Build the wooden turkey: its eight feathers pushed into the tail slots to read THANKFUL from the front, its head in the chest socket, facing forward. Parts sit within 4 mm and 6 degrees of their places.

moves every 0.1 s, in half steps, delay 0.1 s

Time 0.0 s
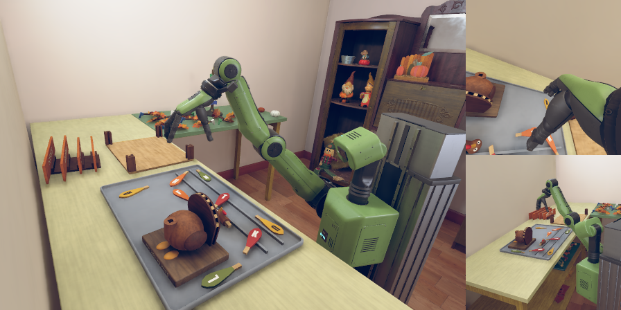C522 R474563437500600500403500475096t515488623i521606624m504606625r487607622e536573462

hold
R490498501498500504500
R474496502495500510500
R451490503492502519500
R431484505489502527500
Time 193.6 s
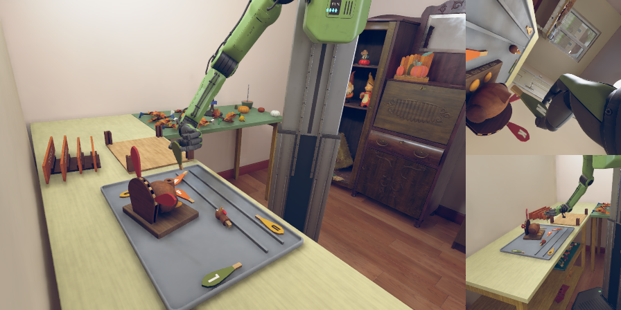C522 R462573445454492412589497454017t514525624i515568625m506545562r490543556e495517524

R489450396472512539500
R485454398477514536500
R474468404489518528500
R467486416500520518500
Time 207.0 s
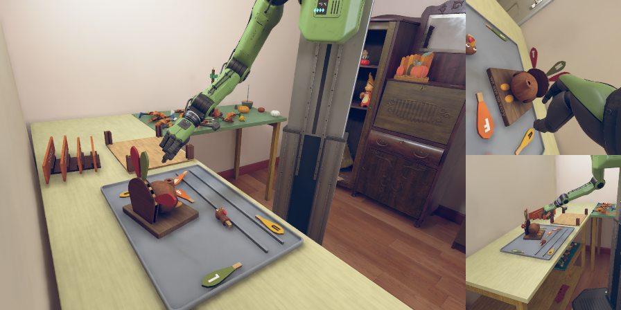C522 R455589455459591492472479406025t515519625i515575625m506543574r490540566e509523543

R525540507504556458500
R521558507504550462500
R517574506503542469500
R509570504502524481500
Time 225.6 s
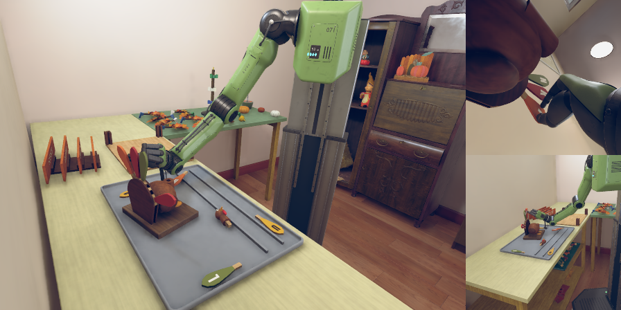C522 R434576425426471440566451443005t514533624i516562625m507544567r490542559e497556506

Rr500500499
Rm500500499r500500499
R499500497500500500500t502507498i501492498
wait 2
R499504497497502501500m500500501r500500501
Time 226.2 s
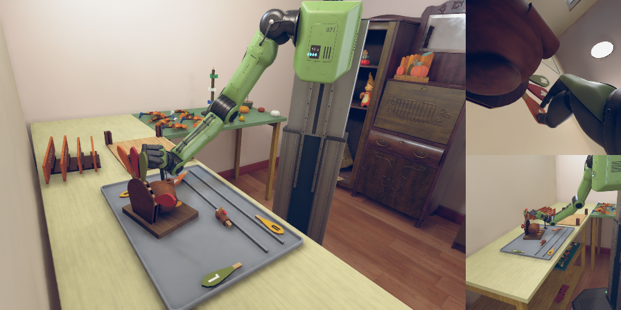C522 R434576425426471440565451443005t514533624i515562625m507544567r490542559e497556506

R501508494497504503500
R501510492497504501500
R500510491498504499500
R498510490r500500499
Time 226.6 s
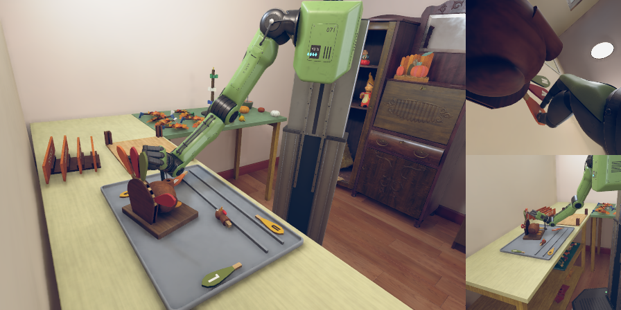C522 R435577425425470442565451442000t514536623i516560625m507544567r490542560e497556503

R498510490499502497500m500500499
R499510493t501503500i501494498
Rt501502500m500501498r500501498
Rt502501500i501495499m500501498
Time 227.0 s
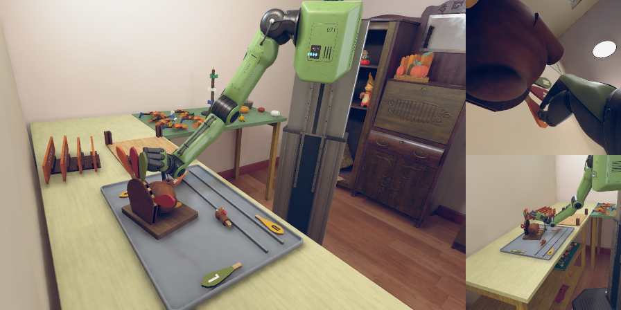C522 R435578424424472442564450441000t514540622i516558624m507544566r490542559e498556503

R496504494t501498501i500497500
Rt501497501i500499500m500499500
Rt501496501i500501500m500499502r500499502
Rt501495501m500499503r500499503
Ri500501500m499500504r500499504
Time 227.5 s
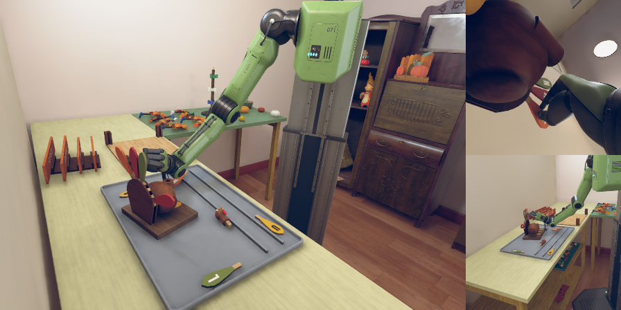C522 R435578424423472442563450441000t514539623i516559625m507544566r490542559e498556503

Rt501496501r500499503
Rm500500503r500499503
R499504493496502500500t501499501i500499500
R500506491497504501500t501501500i501498499m500500501r499500500
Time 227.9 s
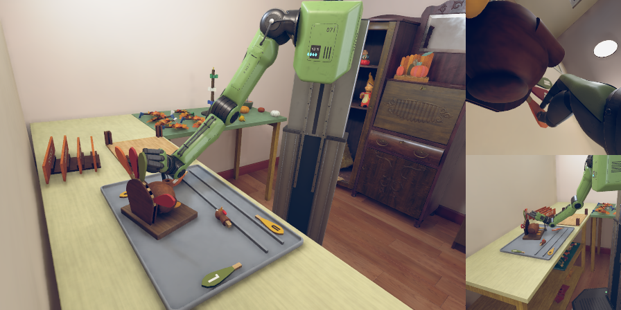C522 R435579424423472442563450441001t515536623i516560625m506544570r490541562e498556502

R500508489498504499500t500497501i500501501m500500502r500500503
R500512489
R499512488497502497500m500500502
Rm500500502
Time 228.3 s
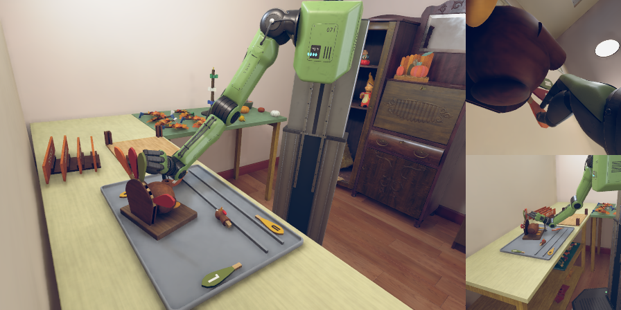C522 R435580423422473443562450439004t515533624i515561626m507543572r490540566e498556500

hold
hold
R498500499500500500500i500499499
hold
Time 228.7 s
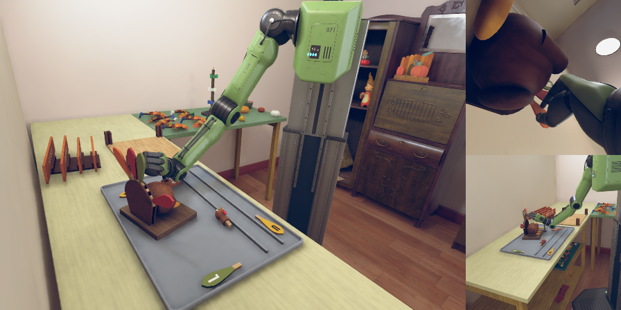C522 R435581422422473444561449439005t515533624i515561626m507543574r490540566e498556500

hold
hold
R499502497
R500502496i500499500
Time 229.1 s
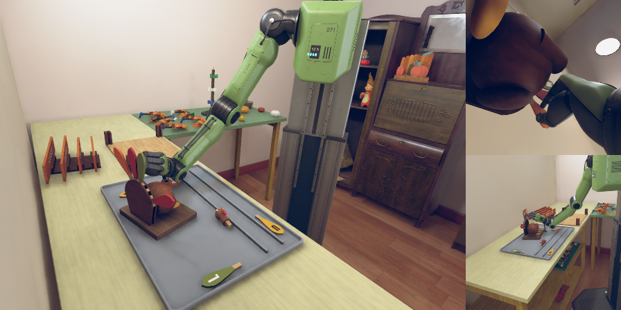C522 R435581423422473443561449440005t515533625i515561625m507543574r490540566e498556499

R501506492499500497500
R502508490
R503508488501502498500
R503508488501502498500
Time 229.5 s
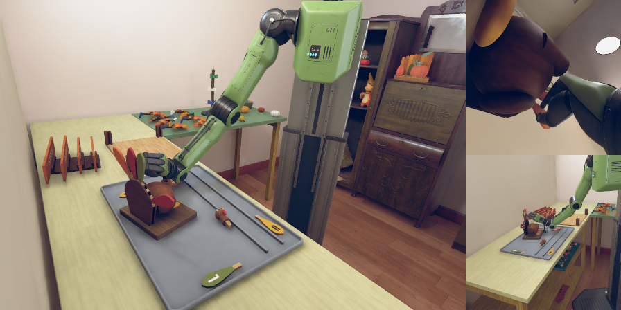C522 R435582422421474444560448439004t515533625i515561625m507543574r490540566e499556498

R503508488
R502506490501502498500
hold
R500504496
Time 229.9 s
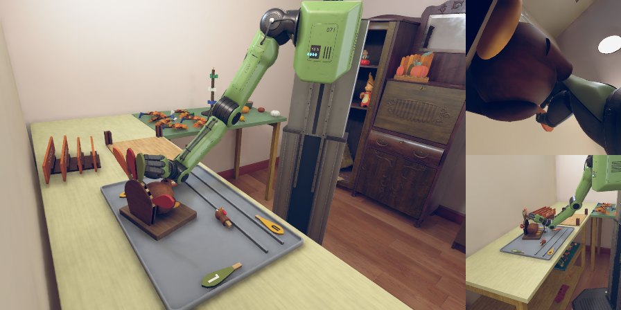C522 R436583420421476444559448438005t514532625i515561625m507543574r490540566e499556498

hold
R500504496498500499500t501501500
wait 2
R502500505497500503500
R503496512496498505500
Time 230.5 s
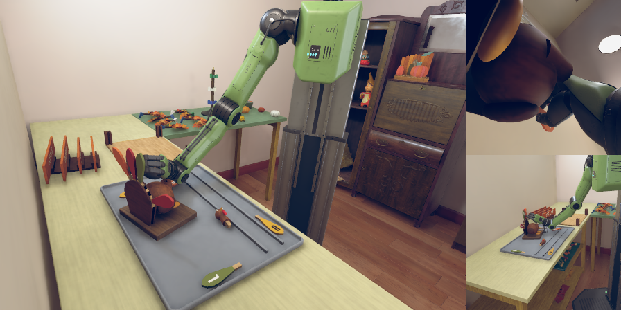C522 R436583420421476444559448438005t514532625i516560625m507543574r490540566e499556498

R504494521497496507500t501501499
R505488528496496509500
R504478535494494513500
R501466536493492515500t499502500i500498500
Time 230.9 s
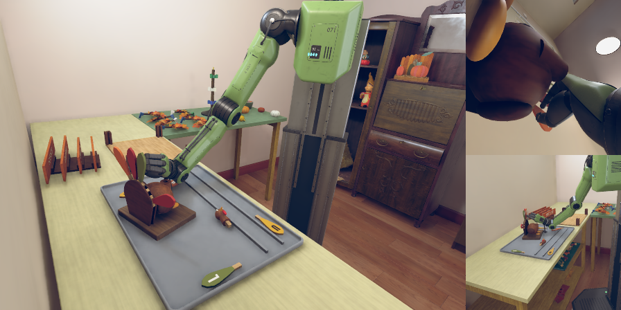C522 R436582423422473443562449440003t516533624i516560625m507543574r490540566e499556500

R494456532497488512500t500505499i501494499r500500499
R490456526502486505500t499501500i500499500r500499500
R487462518509486500500t501506498i501494498r500500499
R486466511511488494500t501513496i502487495m500500497r500500497
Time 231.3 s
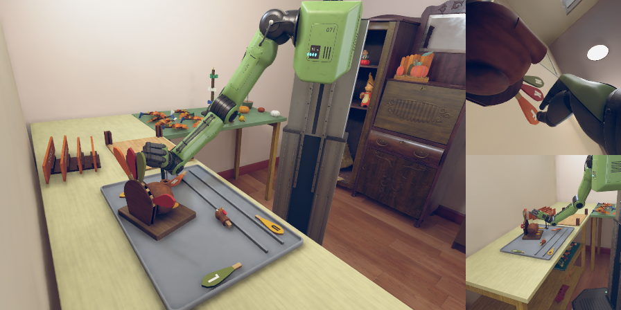C522 R435573429429469437569452446000t515536623i516557625m507543574r490540566e496555512

R485468509516488490500t500500501i500499500m499500500r500501500
R483468503517488488500t500503499i500497499m500500499r500500499
R478470495511494490500t500495502i499506502m500500502r500500502
R473476486504500495500
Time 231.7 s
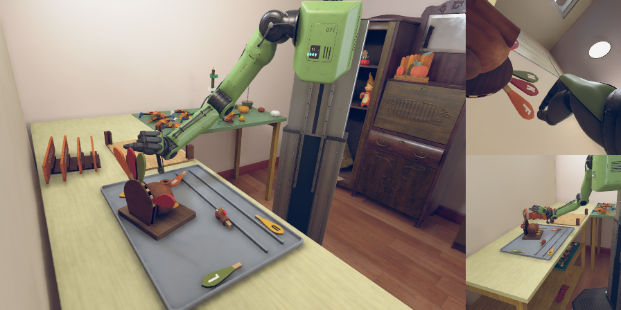C522 R431567430433482428570453447000t515540623i517553624m506543573r490540564e491551522

R480490482496506500500
R490502482490508507500
R499506488
R500502496497502503500
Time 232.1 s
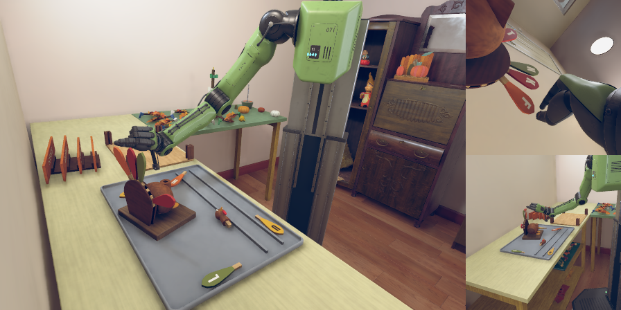C522 R428565427431479431569452446000t515536625i516558625m506544574r490540566e490551518

hold
R499502502500500500500
R500502500
hold
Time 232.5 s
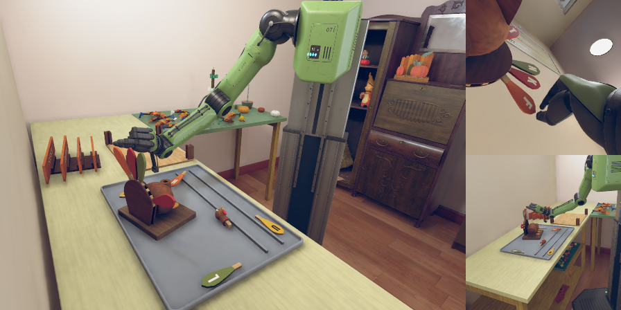C522 R428565426430478432569452446000t515536625i516558625m506544574r490540566e491552516

hold
hold
R495504498491504505500
R488506492484510510500
R487510490485512509500
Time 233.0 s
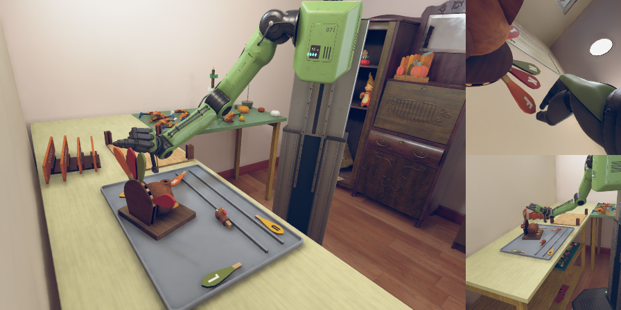C522 R427566426430475433569451446000t515536625i516558625m506544574r490540566e491552514

R490510489491510505500
R497510492495506502500
R504508495497504501500
R510506498497502501500
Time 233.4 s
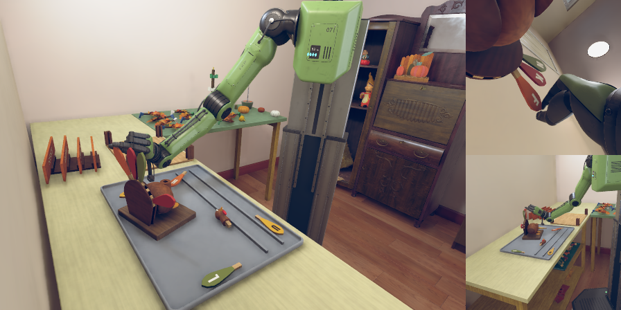C522 R425567425427467441567450445000t515536625i516558625m506544574r490540566e491552502

R512502499499500502500
R513500499498498504500
R513500501
R511504500499500502500
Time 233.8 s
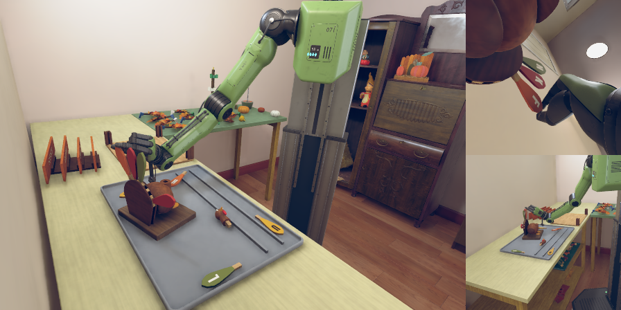C522 R428567424427464441568450446001t515535625i516559626m506544574r490540566e492552502

R509506500
hold
Rt501500499
R503506499
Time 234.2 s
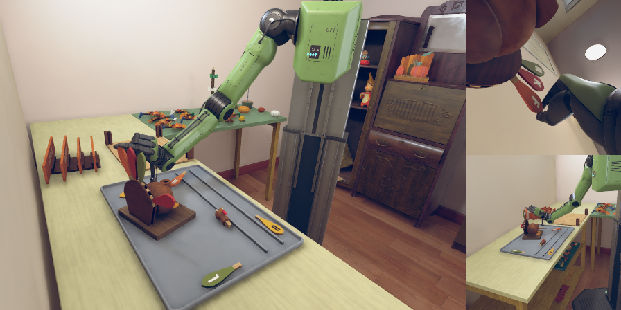C522 R429567424428463442568451446001t514535625i516559626m506544574r490540566e492553502

Ri500499499
hold
hold
R503506499t502502500i501496499
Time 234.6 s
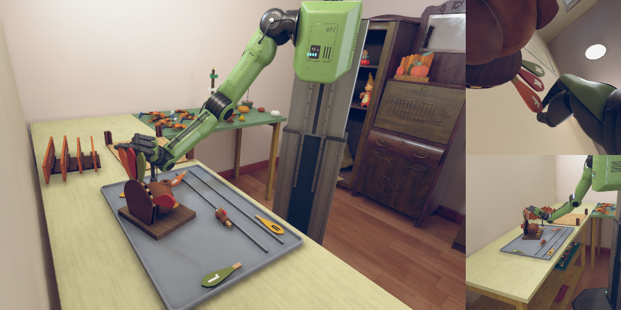C522 R429568424427463442568451446001t514535624i516559625m506544574r490540566e492553502

R503508497501500498500t502508498i502490497m500500497r500500498
R505510498t502515495i502484494r500500497
R505512498501500498500t502515495m500500497r500500497
R505512498501502498500t502512496i502488496m500500497r500500497
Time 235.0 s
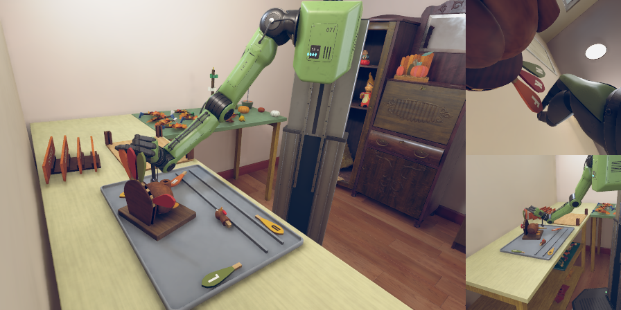C522 R429568424427464442568450446000t514538623i516556624m506544572r490540564e493553501

R506512496t502509497i502489496m500500497r500500497
Rt503508498i502490497m500500497r500500497
R503508499503500497500t503506498i501492497m500500497r500500497
Rt503504499i501494498m500500497r500501497
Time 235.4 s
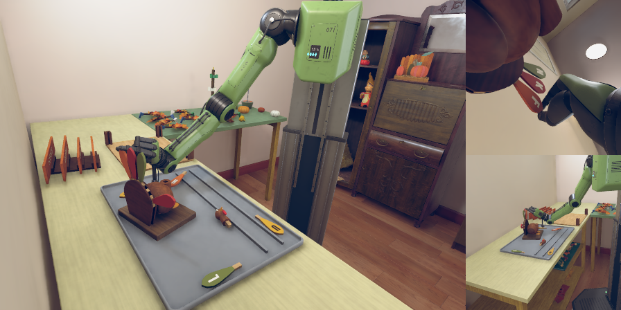C522 R430569424426464443567450445000t513538623i516557625m507544568r490540559e493553501

Rt503502499i501496498m500500497
Rt502501500i500497499r500502499
Ri500498499m500500501r500501501
R502506501i500497499m500500501r500500501
R500490511501496503500t501501500i500498500r500499500
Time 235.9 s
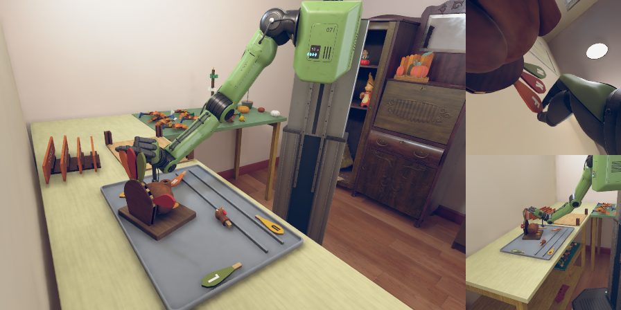C522 R429569424427465442567450445000t513536624i516558625m507544566r490542558e493553501

R499478522504492506500t500499500i500500499m500500499
R510478531514490508500t500497500i500503500
R526490534528492506500t500489500i499512500m500500502r500499503
R547514523542500504500t501481501i499520501m500501504r500499506
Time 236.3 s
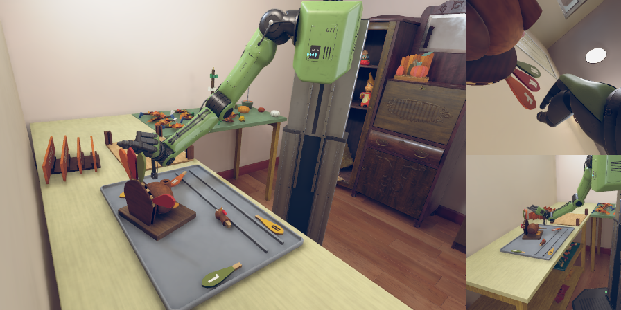C522 R432566429432468434572459444005t514533624i516562625m507544566r490541558e493553517

R561534510551508499500t500475501i499525501m500500504
R565544503554514496500t501473500i500526500m500501504r500500504
R563544502553516495500t501476500i500524499m500499505r500500503
R563544502551520494500t501482499i501517499
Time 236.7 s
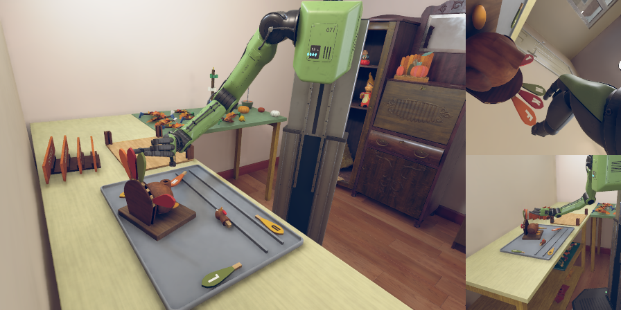C522 R444576430425495434566483427054t515501625i515595626m507544572r490540565e499551537

R561542506549522494500t500487498i500511498
R560540508550524492500
R558538509548526491500
R552534511546524490500
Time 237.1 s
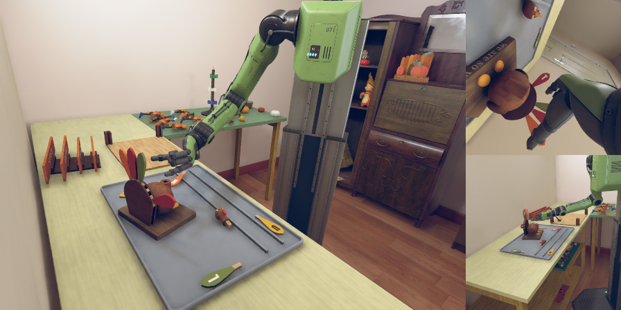C522 R457586432415520451551508415071t515488623i515605624m507543574r490540566e510555542

R548532511544520489500
R539524511537514491500
R527516508526508492500
R515510505513504495500
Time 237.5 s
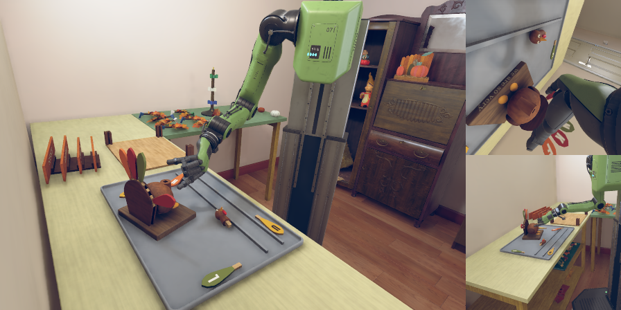C522 R465591434413537468543528414072t515488623i515606624m507543574r490540566e520559537

hold
hold
hold
R500496500
R500484500e500484500
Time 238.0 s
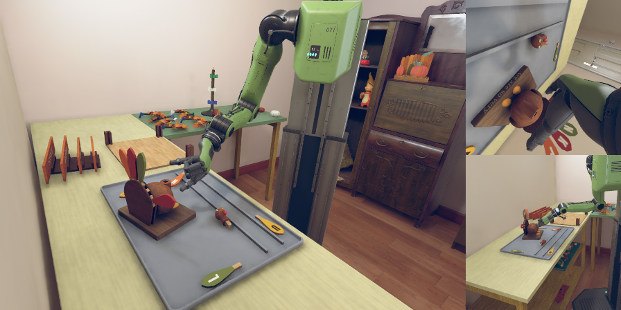C522 R466592434413538469543529415072t515488623i515606624m507543574r490540566e520560537

R500466500e500466500
R500452500e497456501
R500450500e497456501
R500452500e497456501
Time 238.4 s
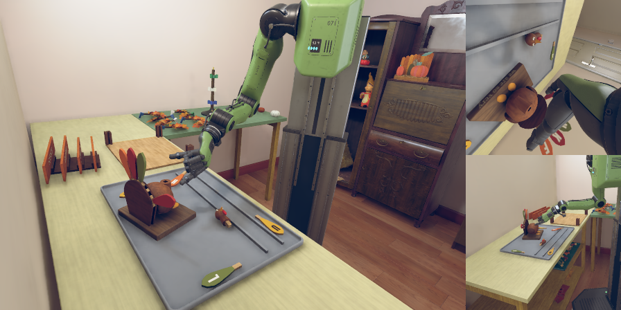C522 R466584434413538469543529415072t515488623i515606624m507543574r490540566e520552537

R500456500e500456500
R500458500e500458500
R500468500e503460499
R500482500e503472497
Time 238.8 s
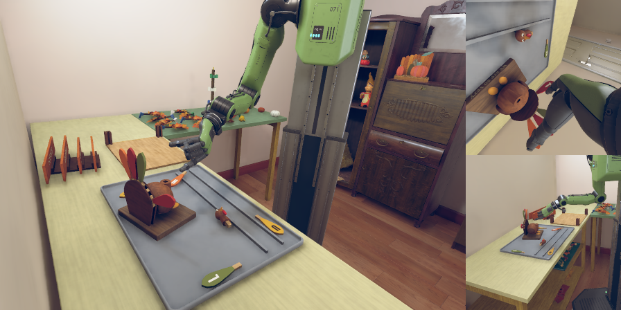C522 R466574434413538469543529415072t515488623i515606624m507543574r490540566e520543537

hold
hold
hold
hold
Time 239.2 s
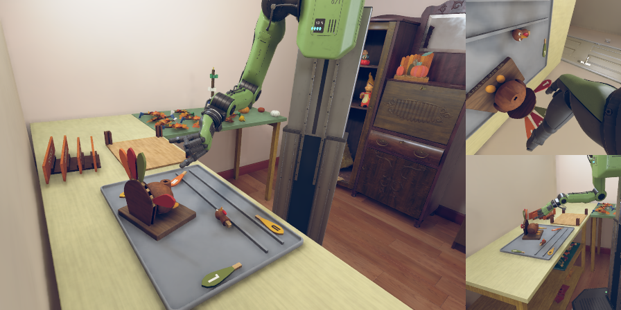C522 R466573434413538469543529415072t515488623i515606624m507543574r490540566e521541537

hold
B500500506
B500500518
R501500498 B500500534
B500500548
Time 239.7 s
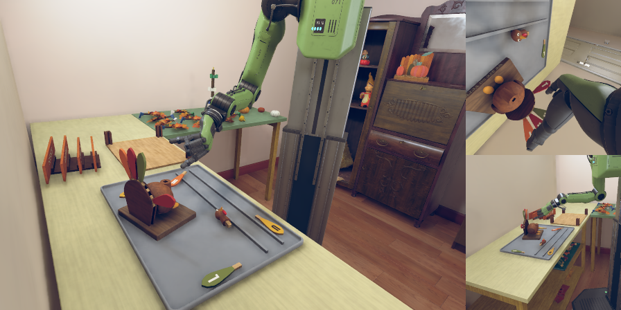C522 R467573432413538467545529415072t515488623i515606624m507543574r490540566e520541536

R502500496 B500500560
R502500497 B500500568
B500500573
B500500574
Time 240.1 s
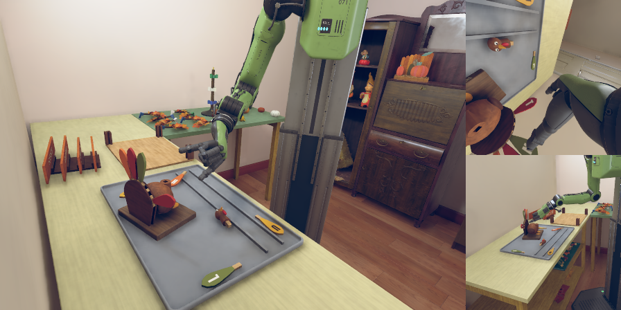C522 R484573410421538451560529426072t515488623i515606624m507543574r490540566e516541520

B500500572
B500500566
B500500557
B500500545
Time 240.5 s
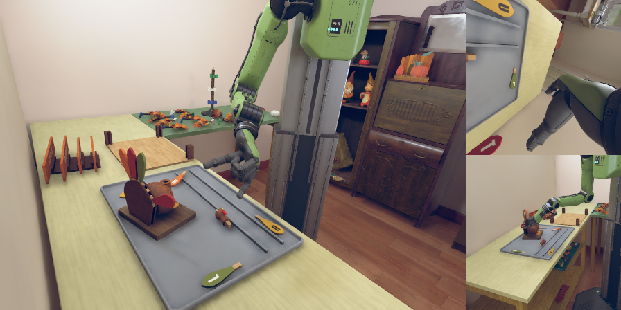C522 R506573392433538436574529440072t515488623i515606624m507543574r490540566e514541506

B500500532
B500500516
R497500502
hold
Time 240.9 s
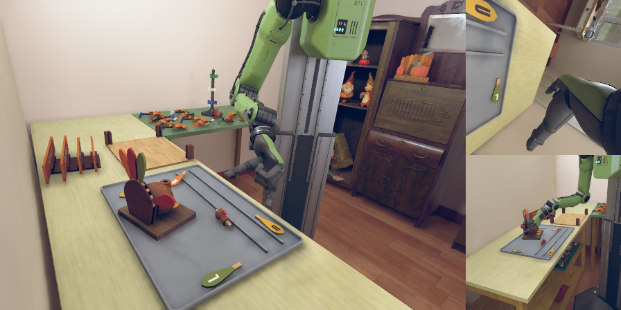C522 R515573386438538431579529446072t515488623i515606624m507543574r490540566e514541502

hold
hold
hold
R503506500508504501500
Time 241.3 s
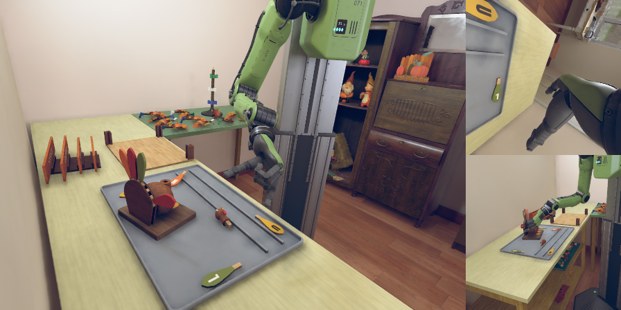C522 R514573386438538431579529446072t515488623i515606624m507543574r490540566e514541502

R506512501521506504500
R510520500535510506500
R513526500548512507500
R514530502558512507500
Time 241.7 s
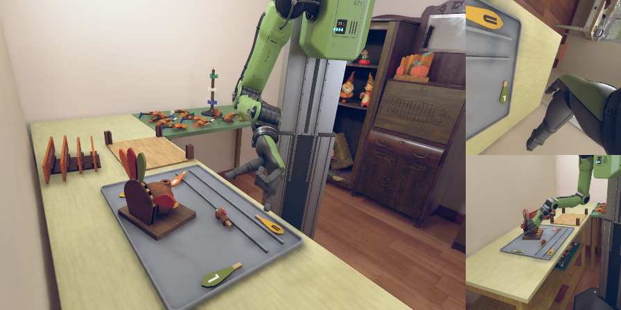C522 R515576387434545440575539447072t515488623i515606624m507543574r490540566e518543498

R514532505565510503500
R514532505568508501500
R514530505570506500500
R513528508570506497500
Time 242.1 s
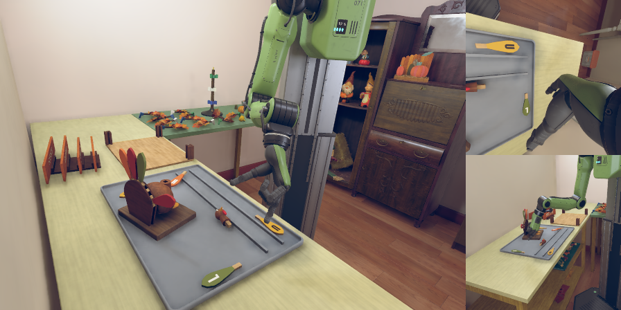C522 R518585389429566474570564469072t515488623i515606624m507543574r490540566e529546473

R513526510572506496500
R514526512571504494500
R512522513568502494500
R513520518562502493500
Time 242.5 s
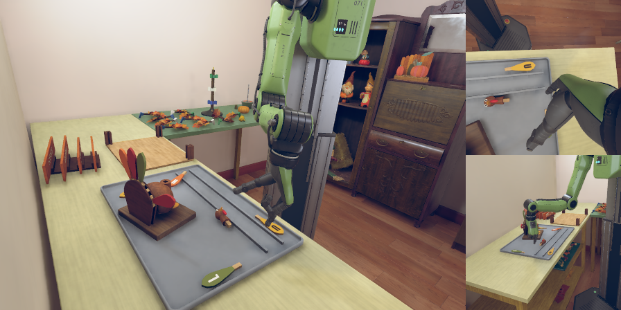C522 R520590392430571508571570498072t515488623i515606624m507543574r490540566e533542456

R514516519560502493500
R514514522552500493500
R512512523547498492500
R510510527541498492500
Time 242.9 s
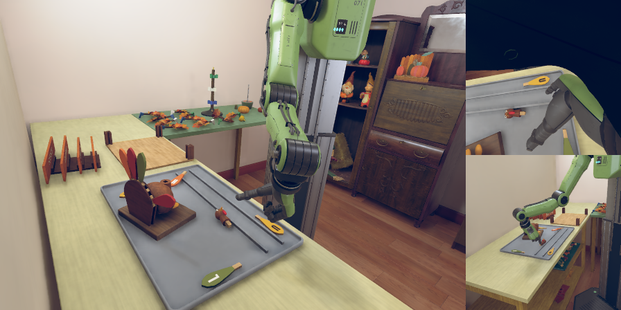C522 R523593397434564539575561527072t515488623i515606624m507543574r490540566e537532437

R512506529534496492500
R512508529527496492500
R510514530522492489500
R510528533515486484500e509460466
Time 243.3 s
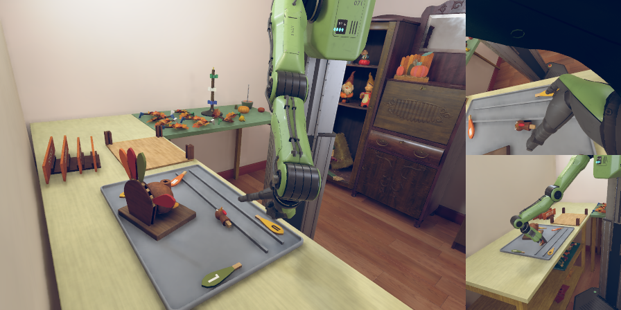C522 R525595404436556554577545545072t515488623i515606624m507543574r490540566e539520424

R512538539510482480500e508470474
R508540534503484480500e507488490
R504538515495486486500e504508509
R500538503488488491500e501544542
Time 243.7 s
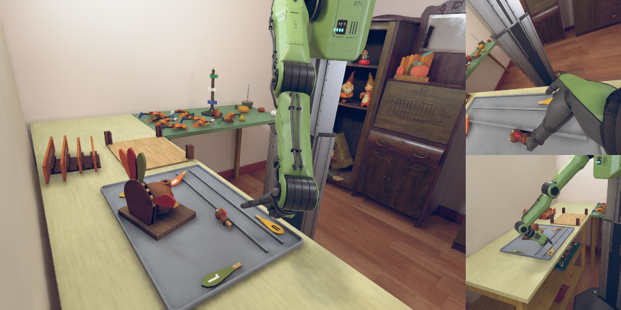C522 R527603411438561549576532556072t515488623i515606624m507543574r490540566e540518422

R500530500488490494500e500564563
R500516503488492497500e499562568
R501504504489496498500e498554564
R502496509490496500500
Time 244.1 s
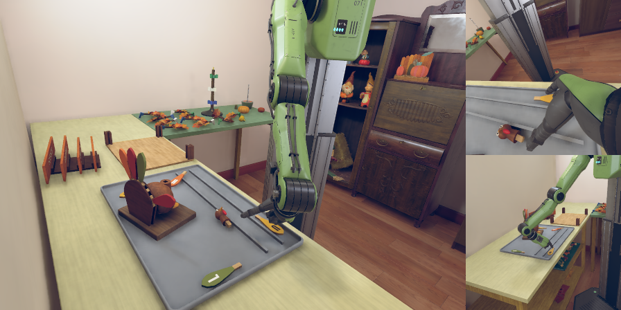C522 R527608411438567540574534558072t515488623i515606624m507543574r490540566e540528432

R501494512492498499500
R500492513493498500500
R500492510
hold
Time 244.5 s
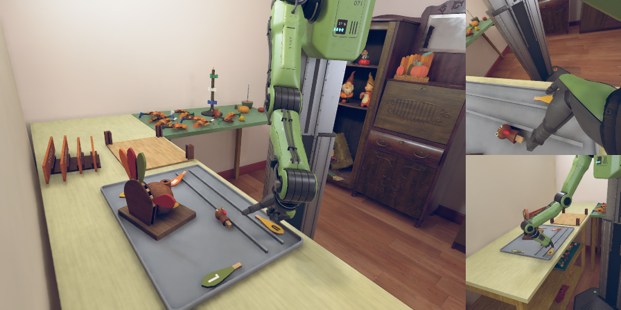C522 R527607413437570534573537557072t515488623i515606624m507543574r490540566e540536443

R498498501500500500500
hold
R500500500
hold
